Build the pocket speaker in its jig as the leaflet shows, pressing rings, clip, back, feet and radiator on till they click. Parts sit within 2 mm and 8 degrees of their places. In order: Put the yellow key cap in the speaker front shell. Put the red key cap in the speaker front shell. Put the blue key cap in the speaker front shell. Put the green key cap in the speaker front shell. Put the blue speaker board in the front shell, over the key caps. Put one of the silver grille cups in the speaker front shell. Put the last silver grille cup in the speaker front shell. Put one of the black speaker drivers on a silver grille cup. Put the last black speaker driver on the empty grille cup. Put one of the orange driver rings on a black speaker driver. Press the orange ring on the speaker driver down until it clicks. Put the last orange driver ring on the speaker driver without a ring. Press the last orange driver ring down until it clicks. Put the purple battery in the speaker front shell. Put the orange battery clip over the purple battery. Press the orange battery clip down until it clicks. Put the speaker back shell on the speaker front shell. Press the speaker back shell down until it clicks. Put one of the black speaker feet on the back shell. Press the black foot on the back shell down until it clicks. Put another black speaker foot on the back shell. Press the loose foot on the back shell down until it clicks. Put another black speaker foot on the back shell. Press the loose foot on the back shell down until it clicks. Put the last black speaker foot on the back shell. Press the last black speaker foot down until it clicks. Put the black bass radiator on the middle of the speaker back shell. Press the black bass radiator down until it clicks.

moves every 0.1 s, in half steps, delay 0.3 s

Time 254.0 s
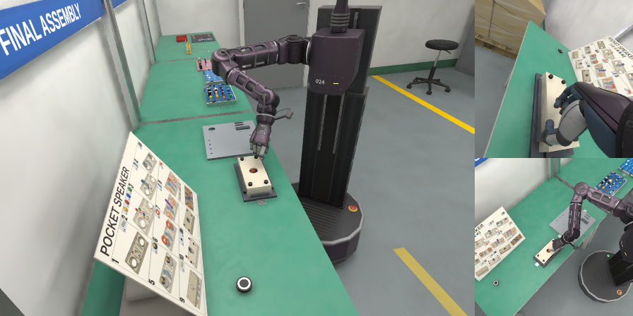C534 R515643459500600500465500406014t514520591i514558592m505536563r492534555l482533550e483580528

B541554500
B542555500
B542554500
B540552500
B538550500
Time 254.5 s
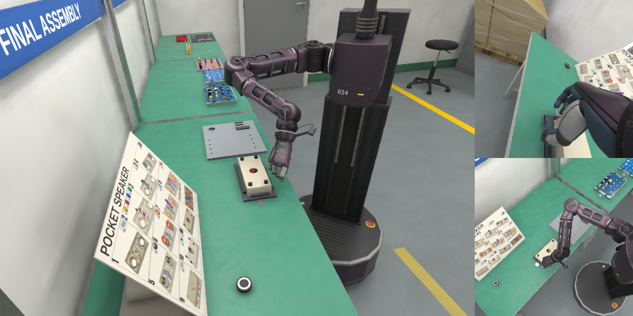C534 R529643427500600500465500406014t514520591i514558592m505536563r492534555l482533550e497580495

B536547500
B533542500
B529537500
B524532500
B519525500
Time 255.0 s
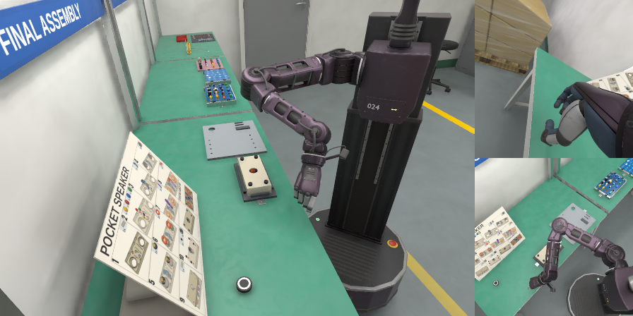C534 R543644395500600500465500406014t514520591i514558592m505536563r492534555l482533550e510580465

B513517500
B508510500
hold
hold
hold
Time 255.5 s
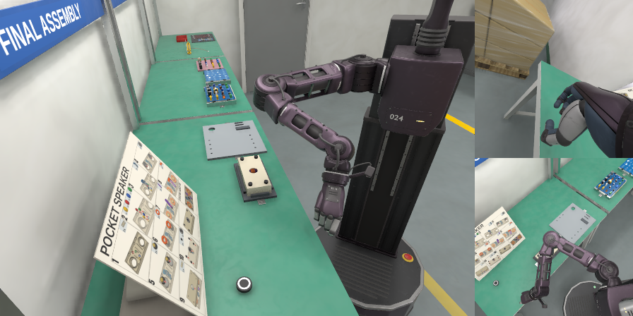C534 R550644379500600500465500406014t514520591i514558592m505536563r492534555l482533550e516580451

hold
hold
hold
hold
hold
